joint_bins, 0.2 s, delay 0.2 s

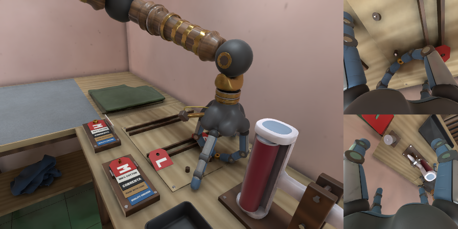R joints 67 90 -81 105 92 -98 -52, 645 -424 317, 0 0 -100, 0 100 0, 195, tips 0 -110 179, 109 0 179, 0 109 179, -109 0 179. L joints 14 73 -103 86 73 -76 12, 648 -73 0, 0 0 -100, -45 89 0, 13, tips 0 16 162, 138 0 164, 0 -17 162, -138 0 164. Torso joints 360. Camera 304 -397 365, 44 77 -45, 87 -48 3

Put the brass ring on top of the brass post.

128 128 128 128 128 128 128 255 128 128 128 128 128 128 128 128 128 128 128 128 129 130 130 132 130 125 130 13 128 128 128 128 128 128 128 128 128 128 128 128 127
